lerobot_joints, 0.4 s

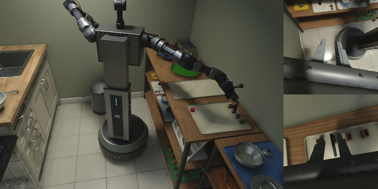R joints 89 138 -116 54 -26 20 -88, -178 -935 128, 22 -61 -76, -94 -34 0, 30. L joints -48 136 15 119 -3 27 -112, 449 248 196, -2 -64 -77, -100 3 -1, 24. Torso joints 759. Base. Camera -1430 -431 1061, 78 13 -62, 18 -98 2
{"right_j1.pos": 89.0, "right_j2.pos": 138.2, "right_j3.pos": -116.3, "right_j4.pos": 53.6, "right_j5.pos": -25.7, "right_j6.pos": 19.8, "right_j7.pos": -88.0, "right_grip.pos": 27, "left_j1.pos": -47.9, "left_j2.pos": 136.0, "left_j3.pos": 15.0, "left_j4.pos": 119.0, "left_j5.pos": -3.2, "left_j6.pos": 26.6, "left_j7.pos": -112.1, "left_grip.pos": 22, "t1.pos": 759.0, "forward.pos": 0.0, "left.pos": 0.0, "turn_left.pos": 0.0}

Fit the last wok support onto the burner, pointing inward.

{"right_j1.pos": 97.3, "right_j2.pos": 134.1, "right_j3.pos": -123.3, "right_j4.pos": 44.4, "right_j5.pos": -23.5, "right_j6.pos": 21.3, "right_j7.pos": -90.2, "right_grip.pos": 27, "left_j1.pos": -48.0, "left_j2.pos": 136.0, "left_j3.pos": 15.0, "left_j4.pos": 119.0, "left_j5.pos": -3.2, "left_j6.pos": 26.7, "left_j7.pos": -112.2, "left_grip.pos": 22, "t1.pos": 759.0, "forward.pos": 0.0, "left.pos": 0.0, "turn_left.pos": 0.0}
